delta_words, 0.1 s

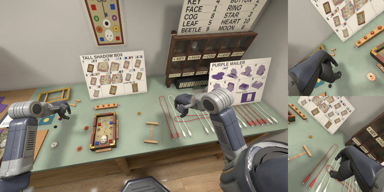R 181 476 333, 0 100 0, -31 0 95, 24, tips 15 19 124, 15 74 125, 7 43 74, -10 40 66, -21 39 59. L -432 541 353, 0 100 0, 17 0 -99, 10, tips 15 -29 124, 15 -65 126, 6 -43 74, -10 -40 66, -21 -39 59. Base. Camera 620, 0 74 68, 100 0 0

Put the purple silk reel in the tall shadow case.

R right 0 open 1t500500500i500499500m500500500r500500500l500500500 L left 46 away 8 tipaway 0 open 1t500500500i500500500m500500499r500500500l500500500
